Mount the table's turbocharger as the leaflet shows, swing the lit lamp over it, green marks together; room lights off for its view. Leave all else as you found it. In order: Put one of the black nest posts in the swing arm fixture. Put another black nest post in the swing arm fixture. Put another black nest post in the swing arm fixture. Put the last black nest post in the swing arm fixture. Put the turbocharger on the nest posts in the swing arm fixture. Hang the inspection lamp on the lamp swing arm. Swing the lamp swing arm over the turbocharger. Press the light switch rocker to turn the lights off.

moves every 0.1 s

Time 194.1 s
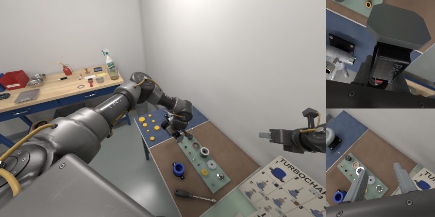C542 R609610322510577563599500484051e640527237 L514669374488592539422516439032e474569353

L505457506498488486500
L505460506498488486500
L505463506499488486500
L505465507499488485500
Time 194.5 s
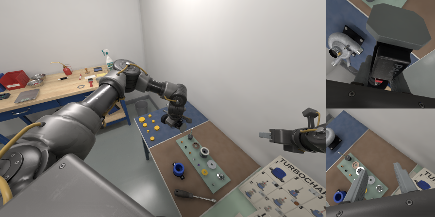C542 R609610322510577563599500484051e640527237 L516652376502594535439529426032e461559356

L505465507498488485500
L504465507498488486500
L504466507499488486500
L505466508499488486500
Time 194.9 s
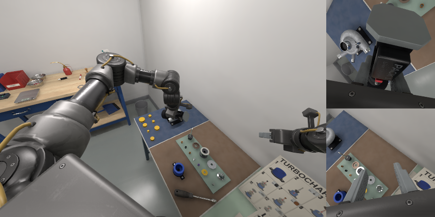C542 R609610322510577563599500484051e640527237 L518637380516593534461538416032e450553357

L505467507498488486500
L505467507499488485500
L505469507499488485500
L504469508498488486500
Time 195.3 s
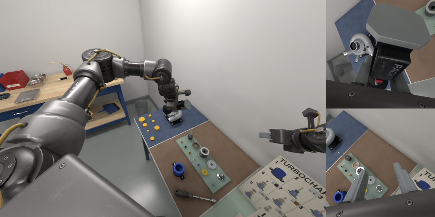C542 R609610322510577563599500484051e640527237 L520624383529589536486541410032e440550357

L505469508498488486500
L505470508499489486500
L504471507499489486500
L504471508499488485500
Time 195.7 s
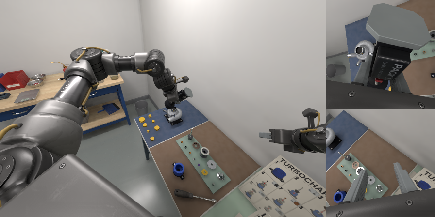C542 R609610322510577563599500484051e640527237 L522611387541582540511539408032e433548356

L504472508499488486500
L504473508498488486500
L504474508498488485500e488495497
L504474508499488485500e490498498
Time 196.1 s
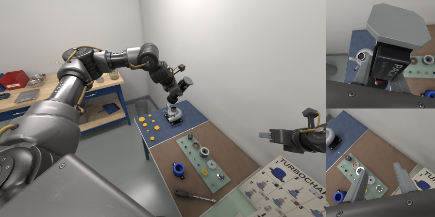C542 R609610322510577563599500484051e640527237 L524600391550573546536531412032e428547355

L503474508499488486500e491499498
L503475508498488486500e492498498
L503475508499488486500
L503474508499488486500
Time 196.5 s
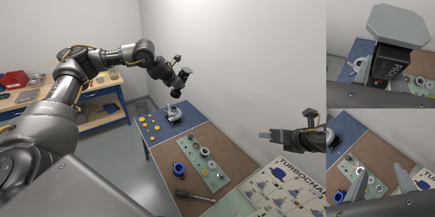C542 R609610322510577563599500484051e640527237 L526589394556563554556519420032e425547354

L503475508499488485500
L503475508499489486500
L502479507499490488500
L501482505499492490500
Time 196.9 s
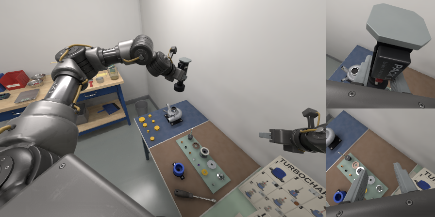C542 R609610322510577563599500484051e640527237 L527580398558552562571504430032e424546354

L501490502499496494500
L500496500
hold
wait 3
L499498498
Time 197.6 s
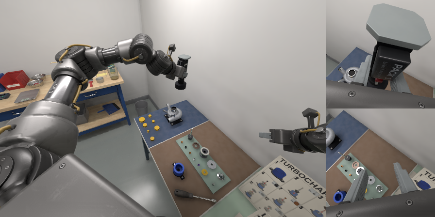C542 R609610322510577563599500484051e640527237 L527577399558550564574500433032e424547354

hold
hold
hold
B499500502
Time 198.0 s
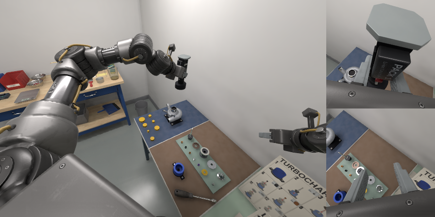C542 R609610322510577563599500484051e640527237 L527577399558550564574500433032e424546354

B497500509
B493500520
R498498499 L497498498501499500500 B489500531
R496498499 B486499541
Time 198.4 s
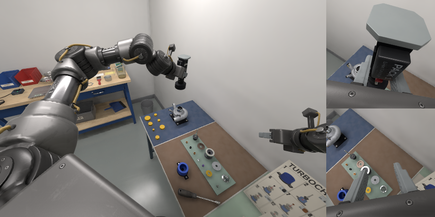C542 R609610322510577563599500484051e639527235 L526578399558550565575500433032e426546356

L495497498 B483499550
B480499556
R499499499 B478499562
R500499499 L500498498 B476498569
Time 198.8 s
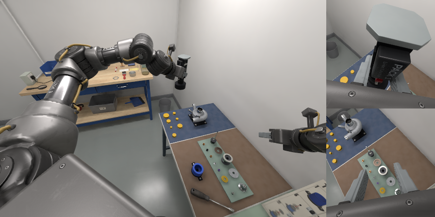C542 R609610322510577563599500484051e640527234 L526577399558550565575500433032e428546357

B474498574
B473498575
B472498577
R499499498 L498498497 B472498578
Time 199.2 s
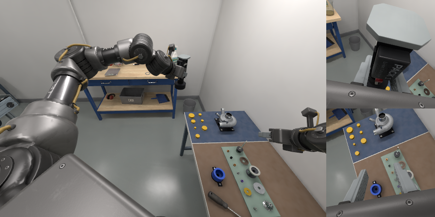C542 R609610322510577563599500484051e641527234 L526577399558550565575500433032e429546357

B472498578
B474498574
B475498571
L502498499 B477498566
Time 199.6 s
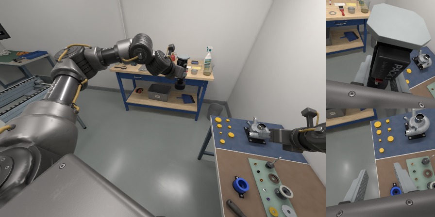C542 R609610322510577563599500484051e641527235 L526577399558550565575500433032e428546357

B479498559
B482499551
L502499499 B485499543
B488499535
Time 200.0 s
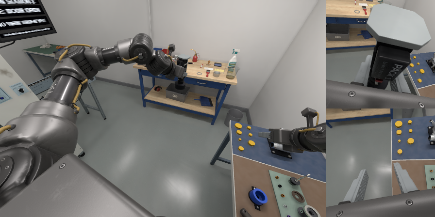C542 R609610322510577563599500484051e640527238 L526577399558550565574500433032e425546354

R503500499 L503499499 B491499525
B495499515
R503501498 L503499499 B497499505
R502501499 B495499499
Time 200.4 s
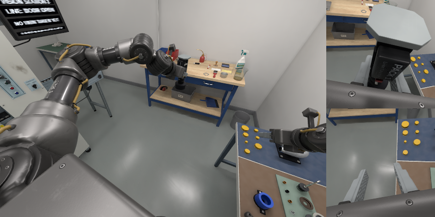C542 R610610322510577563599500484051e640527237 L527577399558550565574500433032e425546354

B488499495
B479500490
B471500484
B464500480
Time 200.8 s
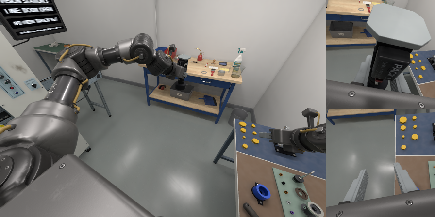C542 R609610322510577563599500484051e640527238 L527578399558550565575500433032e424546355

B458501478
R501499496 L501497497 B452501474
B446501473
B440502471
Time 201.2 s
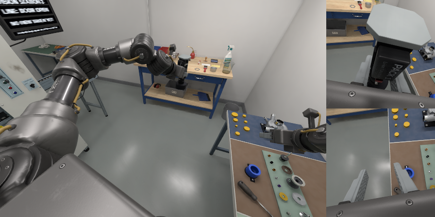C542 R610610322510577563599500484051e639527236 L527578399558550565575500433032e424546354

B437502468
B433502468
B431503468
B430503467
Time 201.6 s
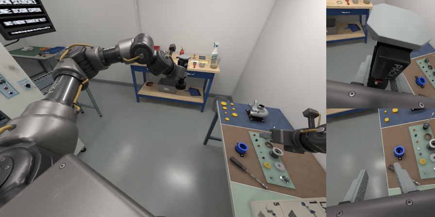C542 R610610322510577563599500484051e642527242 L527577399558550565575500433032e425546357

B429503469
B430503470
B432503470
B434502473
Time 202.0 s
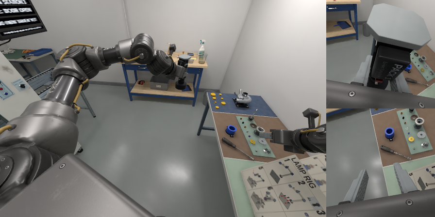C542 R610610322510577563599500484051e641527241 L527577399558550565575500433032e425546357

B438502475
B442502475
R500500502 B447502477
B454501482
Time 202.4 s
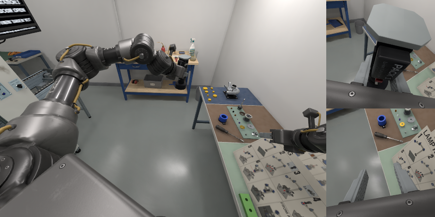C542 R610610322510577563599500484051e641527241 L527577399558550565575501433032e425546357

R500501503 L500500502 B459501484
B466501486
L499500501 B473501489
B482501493
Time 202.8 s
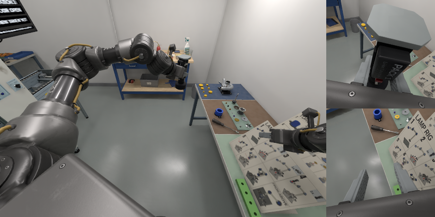C542 R610610322510577563599500484051e641527239 L527577399558550565575500433032e425546356

B490501496
B497501497
B503501492
B508500482
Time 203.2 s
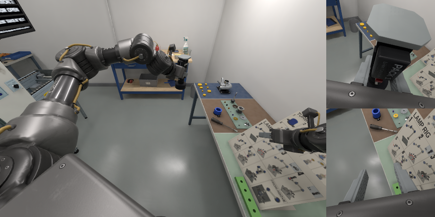C542 R610610322510577563599500484051e640527237 L527577399558550565575500433032e424546353

B512500470
R503500498 L504498498 B516500461
R504500497 L505498498 B520500452
R503501498 B523499443
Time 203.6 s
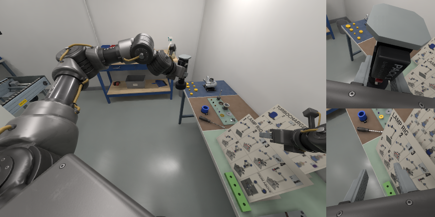C542 R610610322510577563599500484051e639527239 L527577399558550565575500433032e421546352

L502500500500501500500 B526499435
B529498430
R501500499 L501499499 B531498424
L502498498 B533498420
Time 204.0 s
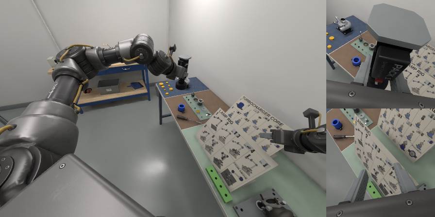C542 R610610321510577563599500484051e641527236 L528577399558550564574500433032e425546354

B534497419
B535497417
B534497419
R500499498 B533497421
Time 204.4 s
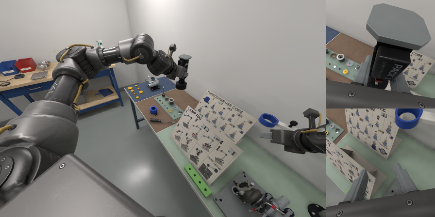C542 R610610321510577563599500484051e638527239 L528578399558550564574500433032e419546350

B533497423
B531497428
B528498434
B526498442
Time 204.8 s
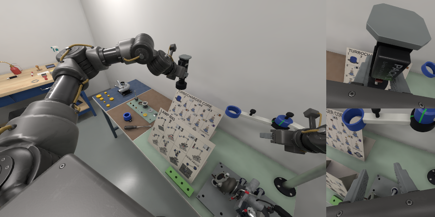C542 R610610321510577563599500484051e638527238 L527578399558550564574500433032e421546351

R498499499 B523498449
L497498498 B519499457
B514499468
L496497498 B510499477
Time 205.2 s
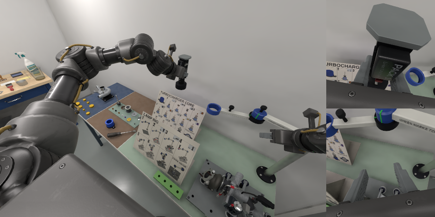C542 R609610322510577563599500484051e639527236 L527578399558550564574500433032e424546354

R497498498 L496497498 B506499486
R497498499 L496497498
hold
hold
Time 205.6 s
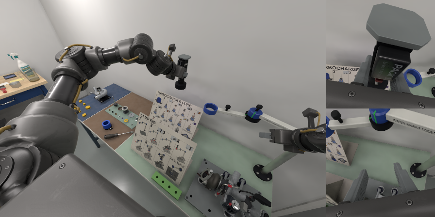C542 R609610322510577563599500484051e640527237 L527577399558550564574500433032e424546354

hold
L500499499500499500500
hold
hold
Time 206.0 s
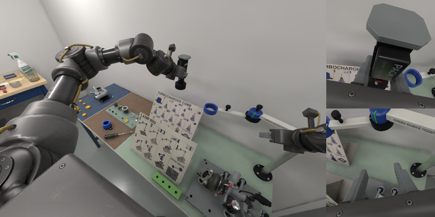C542 R609610322510577563599500484051e639527237 L527577399558550565575500433032e424546354

hold
hold
R496492508503496500500 L508502496 B500500500
R494485517506492500500 L520505493
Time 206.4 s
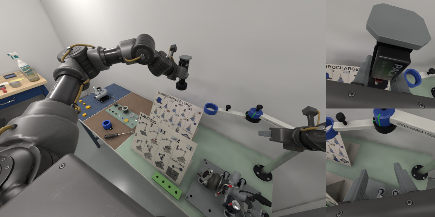C542 R609608324508575566599500488051e641528236 L530578398558550565575500433032e426546355

R493481523509490500500 L531508490
R492479526510488500500 L537510488
R491476528511487500500 L538511487
R490476527510487500500 L537510487500499500500
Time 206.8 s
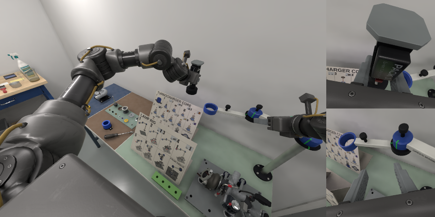C542 R604599336495565576600500506051e641530235 L544583393557550565575500433032e440548357

R490480521509489500500 L536509488
R493485515507493500500 L536510487
R497492507 L536510487e537503497
R499497501501499501500 L537510487e536503495
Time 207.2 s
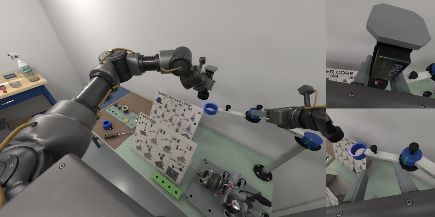C542 R602593342488559580599499515051e642533235 L561588388557550565575500434032e457549356

L535510488e536505495
R500500499 L532513488e532507494
L522516491
L512518495
